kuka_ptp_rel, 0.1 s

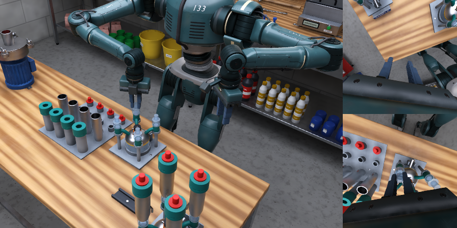R joints 78 28 -98 116 -106 83 62, 346 -60 169, 0 0 -100, -47 88 0, 16. L joints 108 77 -104 124 -84 91 -171, 357 322 306, 0 0 -100, -62 -79 0, 38. Torso joints 473. Base. Camera 1140 658 949, -65 -45 -61, -59 81 4

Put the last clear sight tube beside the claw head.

R: PTP_REL {A1 -0.06, A2 0.01, A3 -0.05, A4 -0.07, A5 -0.07, A6 -0.07, A7 -0.05}
R: GRIP(0.2)
